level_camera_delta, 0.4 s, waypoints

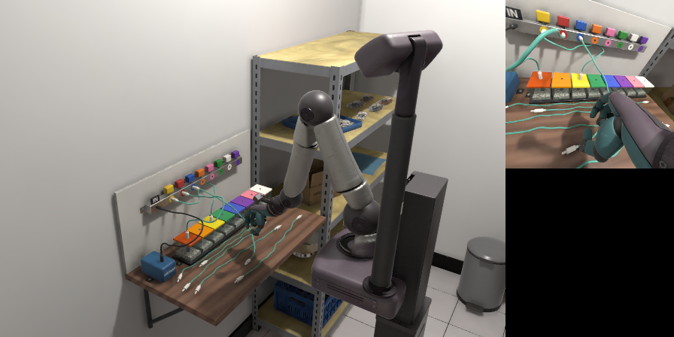R -11 877 1402, -38 92 -13, -42 -5 91, 11, tips 17 29 107, 18 65 108, 7 44 74, -10 40 66, -21 39 60. Base. Camera 1854, 0 41 91, 100 0 0

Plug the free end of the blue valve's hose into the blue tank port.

R516568486496431497499t500500500m500500500r500500500l500500500 B500500500
